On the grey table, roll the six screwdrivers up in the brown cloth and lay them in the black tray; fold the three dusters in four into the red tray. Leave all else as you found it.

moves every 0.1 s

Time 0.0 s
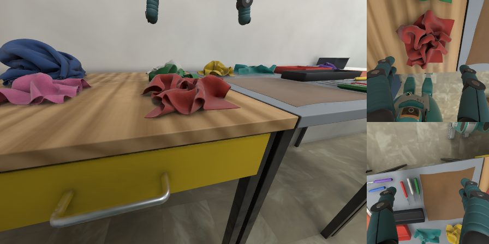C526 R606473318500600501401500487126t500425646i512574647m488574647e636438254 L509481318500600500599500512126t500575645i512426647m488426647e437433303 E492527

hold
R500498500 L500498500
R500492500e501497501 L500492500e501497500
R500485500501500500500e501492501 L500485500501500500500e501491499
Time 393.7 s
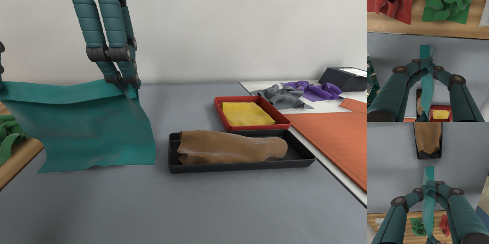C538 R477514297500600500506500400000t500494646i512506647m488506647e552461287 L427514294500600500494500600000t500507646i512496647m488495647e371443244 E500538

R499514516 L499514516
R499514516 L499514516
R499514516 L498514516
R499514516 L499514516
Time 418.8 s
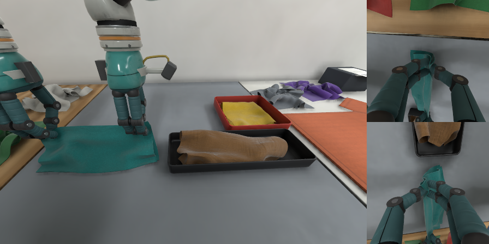C538 R475542301500599490506490401000t500489645i512507647m488504646e545477284 L427543298501599490494510599000t500510645i512495647m488496646e377457256 E500538

R500508512497500499500 L497508512497500500500
R501509512497500500500 L498509512497500501500
R501509513497500500500 L498509512497500501500
R501509513497501499500 L497509512497500500500
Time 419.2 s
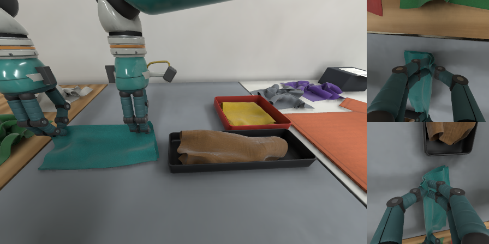C538 R474546306500599485507485401000t500489645i512507647m488504646e541479283 L427546303501599485494515599000t500510645i512495647m488496646e381460261 E500538

R501508512497501499500 L497508512497500500500
R500508512497500499500 L497508511497500501500
R501508512 L497508511498500501500
R501507510499500500500 L498507510
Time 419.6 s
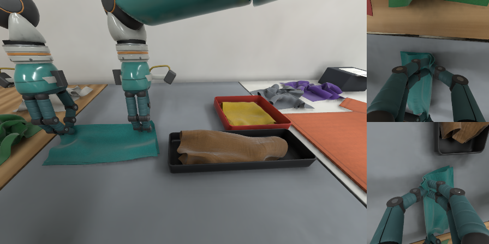C538 R474549311501598480506480402000t500489645i512507647m488504646e534480281 L427550309501598480494520598000t500510645i512495647m488496646e384464264 E500538

R501505509 L498505508499500500500
R501504506 L498504506
R501503505 L498503504
L498502503
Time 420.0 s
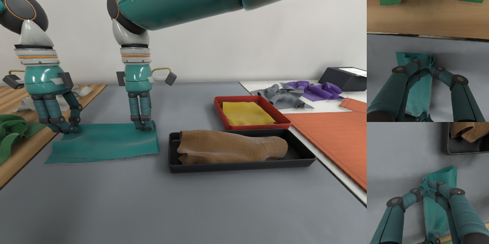C538 R474551314501598480506480402000t500489645i512507647m488504646e530480280 L427551311502598479495521598000t500510645i512495647m488496646e386465266 E500538

hold
hold
hold
R502500502t500512494i500491495m500492496 L498500501501499501500t500487494i500510495m500508496
R501500502501500500500t500501498i500502498m500504499 L498500501502499501500t500499498i500498498m500496499
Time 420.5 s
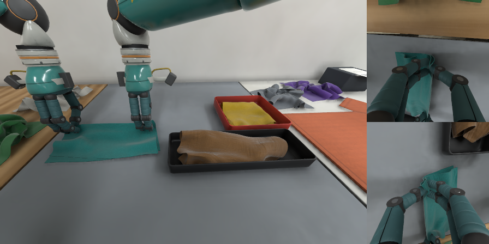C538 R474551314501598480506480402000t500489645i512507647m488504646e530480279 L427552312502598480495520598000t500510645i512495647m488496646e386466266 E500538

R501500502503500500500t500488500i500515499m500517500 L498499502502500501500t500512500i500484500m500483500
R501500503t500484501i500518500m500519501 L498499502503500501500t500517501i500482500m500481501
R500499502503500500500t500485501i500517501m500519501 L500500503503500500500t500516501i500482501m500482501
R499499502503500500500t500492501i500509501m500511501 L500500502503500500500t500508500m500490500
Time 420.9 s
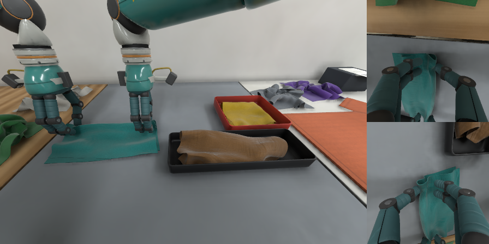C538 R474551315501599484506484402030t500475645i512523646m488521647e532480280 L426551313501599484494516599029t500525646i512479647m488478647e385465265 E500538

R500499503503500500500t500498500i500503500m500505500 L500499502502500500500
R500499502502500500500m500501500 L500499502502500500500
R500500502502500500500 L500499502503500500500
R499500502503500500500 L500500502503500500500
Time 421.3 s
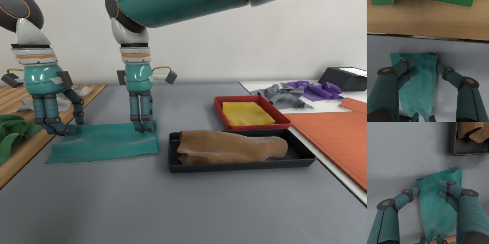C538 R474551317501599487506487401036t500473645i512526647m488526647e533480281 L426551314501599488494512599036t500527645i512474647m488474646e385464265 E500538

R499499502503500500500 L500500502503500500500
R500499502503500500500 L500500502503500500500
R500499502 L500499502
R500500502502500500500 L500499502502500500500
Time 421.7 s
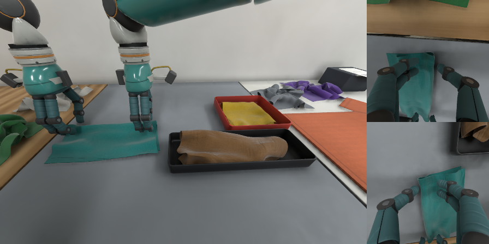C538 R474551318501600491506491401036t500473645i512526647m488526647e534479281 L426551315501600492494509599037t500527645i512474647m488474646e384464264 E500538

hold
hold
hold
R500497500501500500500 L500497500501500500500
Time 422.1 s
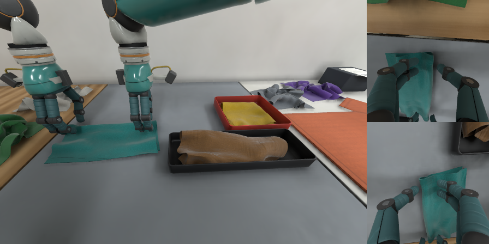C538 R474551318501600493506493400036t500473645i512526647m488526647e535479281 L426551315501600493494507600037t500527645i512474647m488474646e384464264 E500538

R500493501503500501500 L500494501502500500500
R500489501504500501500 L500490501504500501500
R499487500504499500500 L499487500504500501500
R498487498503497500500 L499486498503500500500
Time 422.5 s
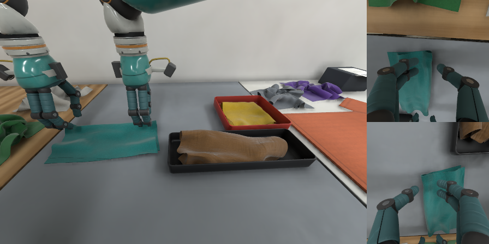C538 R473546318500600499508499400036t500473645i512526647m488526647e538476283 L426546315500600498494502600037t500527645i512474647m488474646e382461262 E500538

R498487497501495500500 L498487496
R499489497500494500500 L498489496501500500500
R499491496501495500500 L498491497e497491496
R499494497501497500500 L499494498
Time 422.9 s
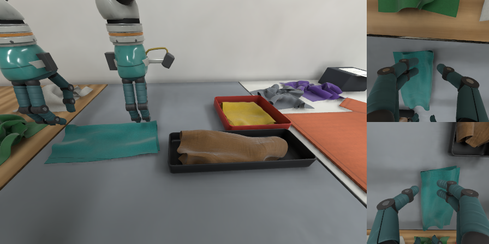C538 R473541317500600500515500401036t500473645i512526647m488526647e539474284 L425541314500600500494500600037t500527645i512474647m488474646e380458260 E500538

R499495498500498500500 L499495498
L499498498500500500500
hold
hold
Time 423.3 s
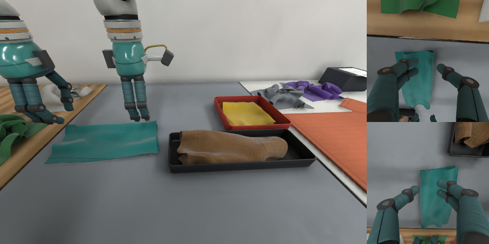C538 R473540316500600500517500401036t500473645i512526647m488526647e539473284 L425541313500600500494500600037t500527645i512474647m488474646e379457259 E500538

R498500499500496500500 L499499499
R496500498500492500500 L497498498
R494500497500488500500 L495496497
R493500497500484500500 L494495495
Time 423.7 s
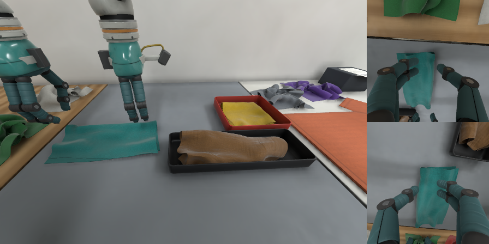C538 R471540315500600500530500405036t500473645i512526647m488526647e538473284 L423539312500600500494500600037t500527645i512474647m488474646e378456258 E500538

R492500496500483501500 L493494495
R492500496500483501500 L493494495
R492500496500483500500 L494494495
R492500496500483500500 L494494495
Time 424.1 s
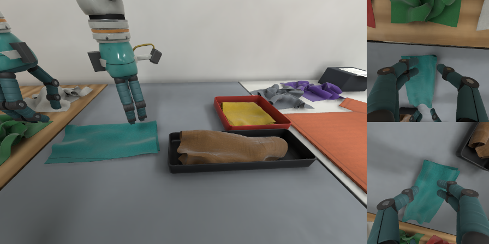C538 R468540314500600500551500414036t500473645i512526647m488526647e535473283 L421537310500600500494500600037t500527645i512474647m488474646e376454255 E500538

R492500496500483500500 L493494495
R493500496500483500500 L493494495
R492500496500482500500 L493494495
R492500496500483500500 L494494495
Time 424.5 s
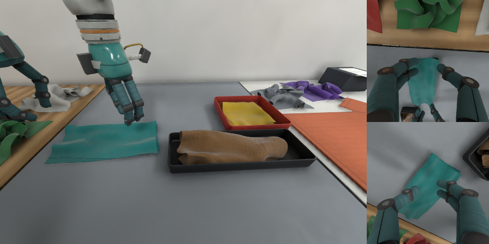C538 R464540312500600500574500433036t500473645i512526647m488526647e532472282 L417534308500600500494500600037t500527645i512474647m488474646e374452252 E500538

R492500496500483500500 L494494495
R492501496500483501500 L494495495
R491503496500483501500 L493495494
R492504497500483500500 L493495494
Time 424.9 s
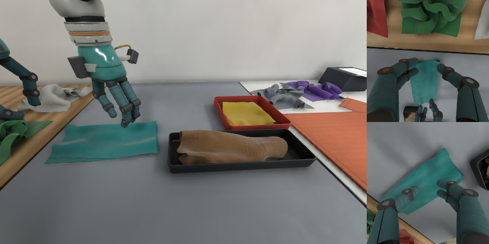C538 R460541310500600500589500454036t500473645i512526647m488526647e529473280 L414532305500600500494500600037t500527645i512474647m488474646e372451248 E500538

R491504496500483500500 L493495494
R491504496500483500500 L493495494
R491505497500483500500 L494496494
R491505496500483501500 L494496494
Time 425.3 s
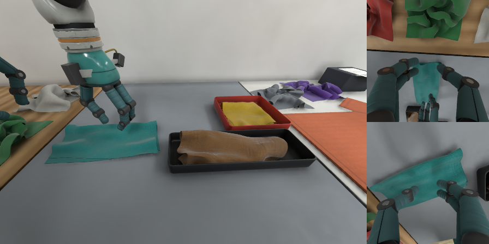C538 R456543308500600499598500479036t500473645i512526647m488526647e524474278 L412530303500600500494500600037t500527645i512474647m488474646e370449245 E500538

R491505496501483501500 L493496493
R491506496501483500500 L493495493
R492508497500483500500 L494496494
R493509497500484500500 L494496495
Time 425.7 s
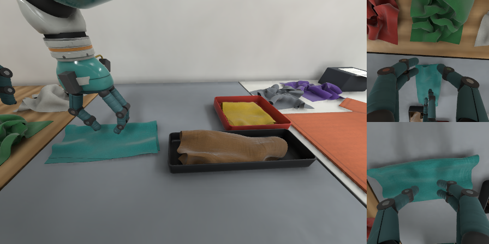C538 R453546307500600500600500505036t500473645i512526647m488526647e520475276 L409528300500600500494500600037t500527645i512474647m488474646e368448241 E500538

R495510498500489500500 L495497496
R497510498500494500500 L497498498
R498509499500497500500 L499499499
R499507499 L499500499
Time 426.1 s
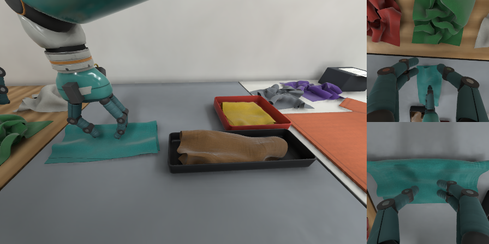C538 R451550306500600500599500514036t500473645i512526647m488526647e517477274 L408527299500600500494500600037t500527645i512474647m488474646e368447239 E500538

hold
hold
R500500501
hold
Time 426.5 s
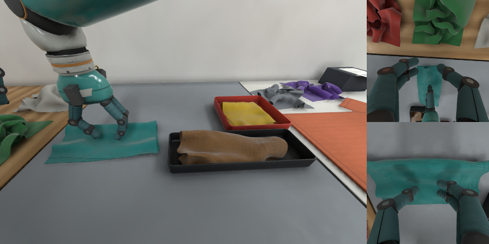C538 R451551306500600500599500514036t500473645i512526647m488526647e517478274 L407527299500600500494500600037t500527645i512474647m488474646e368447239 E500538

hold
R500502500
R499504500
R499505500
